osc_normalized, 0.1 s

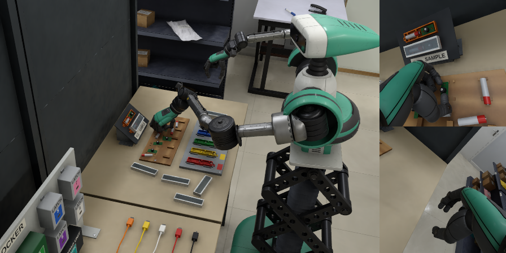R 460 -409 956, 0 0 -100, 100 0 0, 40, tips 15 20 125, 24 75 126, 7 75 125, -10 41 66, -21 39 60. L 611 -41 848, 1 -16 -99, -91 -42 6, 10, tips 18 -29 106, 17 -65 108, 7 -43 74, -10 -40 66, -21 -39 59. Base. Camera 194 1429 1946, 16 -80 -57, -97 -24 6

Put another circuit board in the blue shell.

[0.000, 0.000, 0.000, 0.000, 0.000, 0.000, 0.17, 0.000, 0.000, 0.000, 0.000, 0.000, 0.000, 0.000, 0.000, 0.000, 0.000, 0.000, 0.000, 0.000, 0.000, 0.000, 0.000, 0.000, 0.000, 0.001, 0.001, -0.007, 0.79, 0.000, 0.000, 0.000, 0.000, 0.000, 0.000, 0.000, 0.000, 0.000, 0.000, 0.000, 0.000, 0.000, 0.000, 0.000, 0.000, 0.000, 0.000]
